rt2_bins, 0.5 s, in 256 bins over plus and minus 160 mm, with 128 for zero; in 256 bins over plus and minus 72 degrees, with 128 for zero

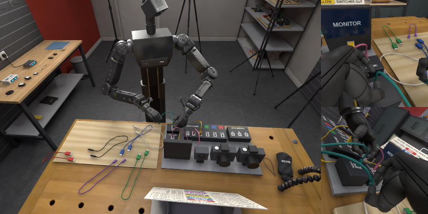R 496 -33 73, 35 36 -87, 75 44 49, 3, tips 15 27 90, 16 48 92, 5 38 52, -9 36 47, -18 35 43. L 546 44 81, -18 -65 -74, -96 26 0, 9, tips 15 -24 90, 15 -55 92, 6 -36 62, -8 -34 55, -18 -33 50. Base. Camera 1271 -134 925, -73 10 -68, 17 98 -4

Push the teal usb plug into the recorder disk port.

0 176 185 174 137 154 118 255 127 129 128 128 126 126 128 128 128 128 128 128 128 128 128 124 203 144 136 130 127 227 128 128 128 128 128 128 128 128 128 128 128 128 128 128 128 128 128 128
